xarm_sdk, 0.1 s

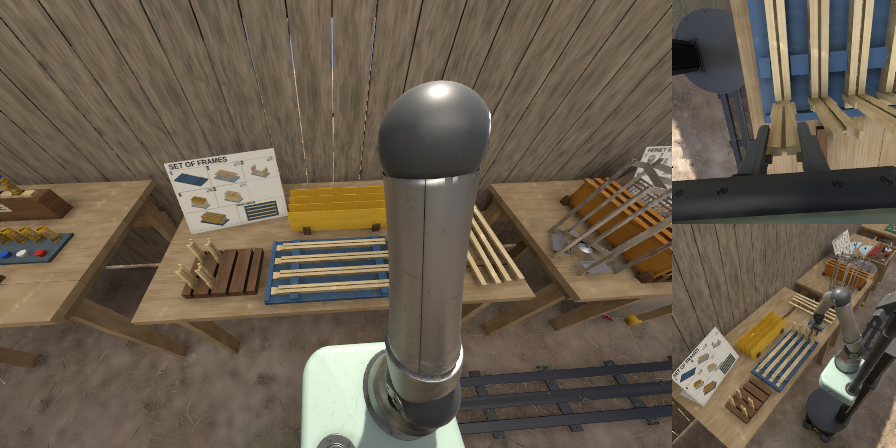R 350 -109 128, 0 0 -100, 100 0 0, 28. Base. Camera 9 145 761, 64 -4 -77, -6 -100 0
arm.set_servo_cartesian([349.9, -108.9, 128.0, 179.9, 0.0, 90.2])
arm.set_gripper_position(220)
base.move(0.0, 0.0, 0.0)

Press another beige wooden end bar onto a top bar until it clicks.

arm.set_servo_cartesian([349.9, -108.9, 127.0, 179.9, 0.0, 90.1])
arm.set_gripper_position(11)
base.move(0.0, -0.1, 0.0)
